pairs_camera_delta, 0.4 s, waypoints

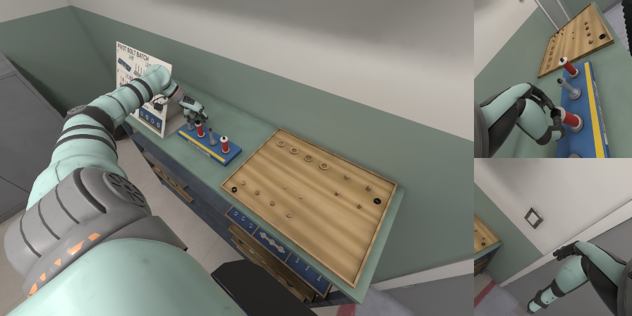R 510 48 21, 5 63 77, 64 -61 46, 81, tips 13 -10 103, 18 89 104, 3 90 105. L -152 -138 759, 5 63 78, -100 0 7, 9, tips 15 -24 90, 15 -53 92, 5 -38 53. Base. Head 40 47. Camera 583, -6 -63 -77

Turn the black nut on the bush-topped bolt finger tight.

R: position x=+0 y=+0 z=+0 | L: position x=+0 y=+0 z=+0 rotation rx=-0.3 ry=-2.9 rz=-3.5 grip=+5 thumb thumb_x=+0 thumb_y=+3 thumb_z=+0 index index_x=+0 index_y=-4 index_z=-1 middle middle_x=+0 middle_y=+0 middle_z=+5 | base forward=+0 left=+0 turn_left=+0.0
